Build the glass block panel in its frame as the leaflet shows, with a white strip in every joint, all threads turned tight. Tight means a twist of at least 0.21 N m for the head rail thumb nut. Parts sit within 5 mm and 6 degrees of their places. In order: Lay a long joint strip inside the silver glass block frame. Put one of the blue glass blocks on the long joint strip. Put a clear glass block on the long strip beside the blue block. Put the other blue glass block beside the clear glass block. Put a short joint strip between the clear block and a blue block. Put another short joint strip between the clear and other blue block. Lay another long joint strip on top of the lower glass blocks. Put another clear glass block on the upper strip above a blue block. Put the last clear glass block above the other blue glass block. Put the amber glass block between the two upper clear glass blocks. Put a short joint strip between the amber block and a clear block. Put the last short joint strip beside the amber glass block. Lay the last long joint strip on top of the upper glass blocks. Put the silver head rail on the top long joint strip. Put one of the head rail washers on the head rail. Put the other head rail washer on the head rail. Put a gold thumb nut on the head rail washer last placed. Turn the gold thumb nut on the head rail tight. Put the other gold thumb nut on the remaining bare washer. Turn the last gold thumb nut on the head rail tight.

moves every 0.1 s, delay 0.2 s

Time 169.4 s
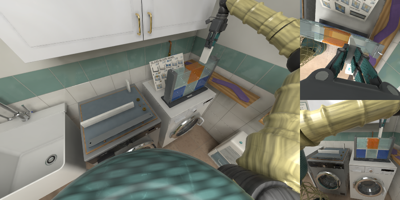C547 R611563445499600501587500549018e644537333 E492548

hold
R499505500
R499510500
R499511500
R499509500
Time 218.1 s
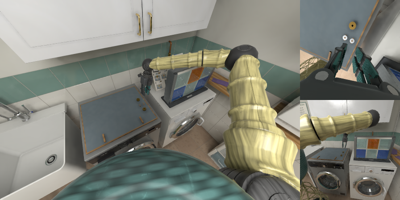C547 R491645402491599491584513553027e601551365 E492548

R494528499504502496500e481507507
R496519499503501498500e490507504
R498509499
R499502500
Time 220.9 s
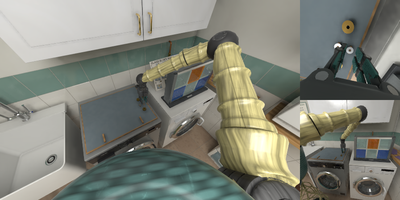C547 R488666402500600500587500549027e581540368 E492548

R500511499e500508502
R500506499e500504501
R500502500
hold
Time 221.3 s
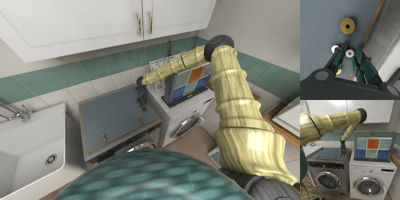C547 R488671402500600500587500549027e580543369 E492548

R500499500500500500485
hold
hold
hold
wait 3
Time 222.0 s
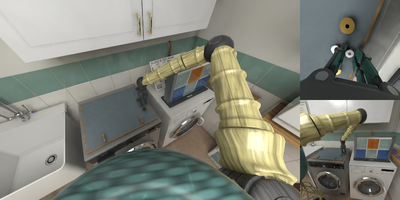C547 R488671402500600500587500549019e580543369 E492548

hold
R499500500500500500492
hold
hold
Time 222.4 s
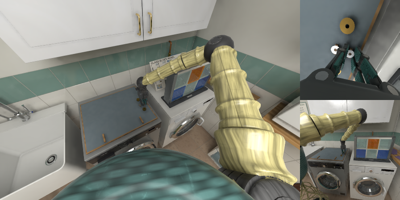C547 R488671402500600500587500549018e580543369 E492548

hold
R501491499
R502482499
R508472496e514483493
R515465493500500499500e522477489
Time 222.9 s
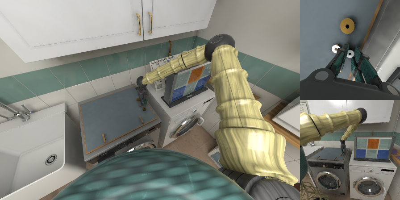C547 R488667402500600500587500549018e581540368 E492548

R524462490e529473485
R530461487501500499500e537472481
R534461485e539474479
R535462484501500499500e539474476
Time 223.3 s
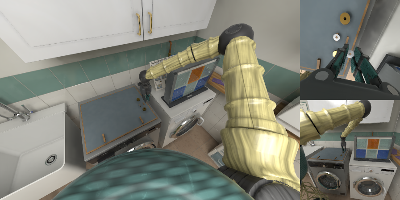C547 R498652398500600502587499549018e593529362 E492548

R535463484e538475474
R534463484501500498500e537478473
R534461484e537479471
R535462485501500498500e537483470
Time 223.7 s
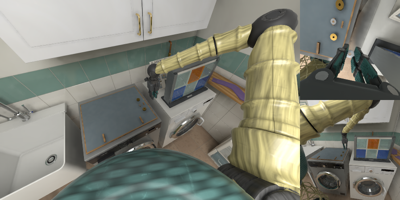C547 R513635391501600504587497549018e610518350 E492548

R536463488501500499500
R538465490501500499500
R540466494e538493466
R541467498500501499500e538499466
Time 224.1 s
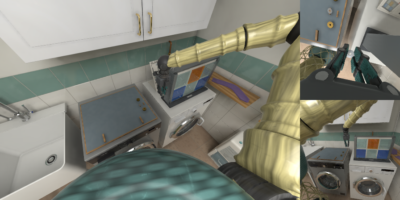C547 R529619385502600507587495549018e627512335 E492548

R543470504e537504468
R544473510e533507471
R544476517498500500500e528509475
R544479521e523510479
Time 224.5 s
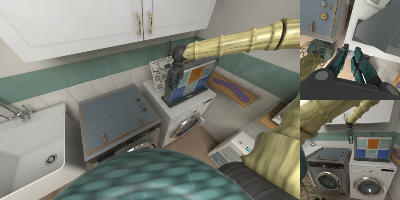C547 R547606386502600507588495548018e644513321 E492548

R543481526498500500500e517509485
R541482529498500500500e512508490
R541483531498499500500e509507493
R540484531e506506496
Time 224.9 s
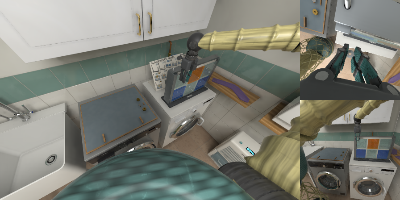C547 R566597396501600503587498548018e652518313 E492548

R541484532499500499500e504504498
R540485531499500499500e501502500
R539485532e500502502
R539485533e498502504
